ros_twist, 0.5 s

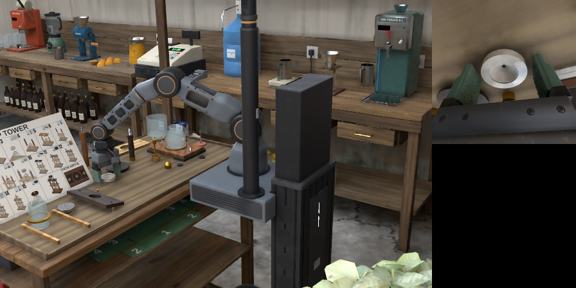R 570 226 34, 0 1 -100, 16 99 1, 76. Base. Camera -904 1451 833, 57 -75 -34, -80 -60 -4

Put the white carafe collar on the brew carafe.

twist: {linear: {x: 0.000, y: 0.000, z: 0.001}, angular: {x: 0.00, y: 0.00, z: 0.00}}
gripper: {position: 0.062}
cmd_vel: {linear: {x: 0.000, y: 0.000}, angular: {z: 0.000}}
